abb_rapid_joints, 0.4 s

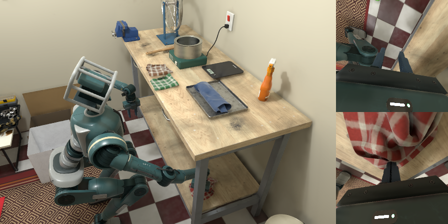R joints 55 20 -80 36 -111 71 -35, 527 -269 267, -13 -8 -99, 80 -59 -6, 2. L joints 72 88 -76 141 -94 88 -27, 274 311 560, 0 0 -100, 99 17 0, 37. Torso joints 9. Base. Camera 42 -1081 1647, 27 75 -61, 94 -34 -1
T_ROB_R: MoveAbsJ [55.1,19.5,-79.8,35.8,-110.7,71.0,-35.1], vmax, fine, tool0;
T_ROB_R: g_MoveTo 1.7;
T_ROB_L: MoveAbsJ [71.7,88.2,-75.8,141.4,-93.5,88.2,-27.0], vmax, fine, tool0;
T_ROB_L: g_MoveTo 36.9;
Set_torso [9.4];
Set_base [0.0,0.0,0.0];

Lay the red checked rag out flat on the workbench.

T_ROB_R: MoveAbsJ [55.5,21.8,-80.8,41.3,-112.1,72.1,-32.1], vmax, fine, tool0;
T_ROB_R: g_MoveTo 3.2;
